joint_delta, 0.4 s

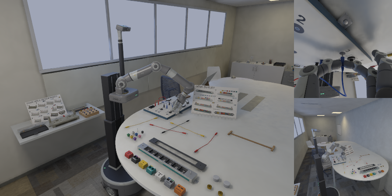R joints -34 60 -17 67 -31 110 41, 561 182 54, -47 -38 -80, 56 -83 6, 4, tips 0 -16 158, 30 94 176, 0 12 160, -30 95 176. Torso joints 973. Base. Camera 1250 -1362 798, -51 79 -35, 84 54 -2

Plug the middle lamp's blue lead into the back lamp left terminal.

R502511501486499505499496t500515489i500500500m500479488r500500500 B500500500
